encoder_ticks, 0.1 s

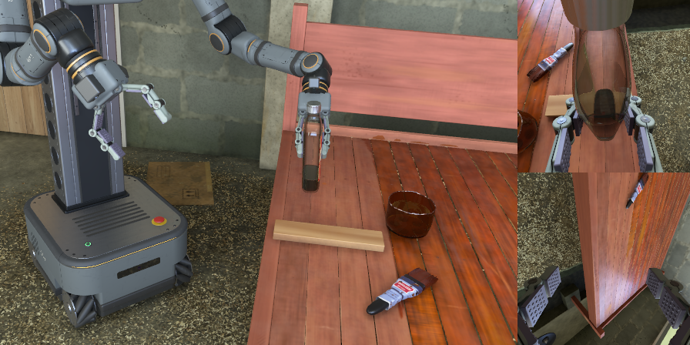R joints 20 7 99 28 -81 54, 628 -164 318, 58 36 -73, 52 52 67, 106. L joints 16 23 74 65 -59 -66, 628 262 202, 58 -52 -63, -71 -70 -8, 41. Torso joints 553. Camera 1392 -544 686, -68 58 -45, 62 78 6
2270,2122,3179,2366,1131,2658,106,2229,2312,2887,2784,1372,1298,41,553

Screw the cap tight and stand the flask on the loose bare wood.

2346,2057,3134,2288,1028,2230,106,2353,2203,2805,2700,1216,1185,31,553
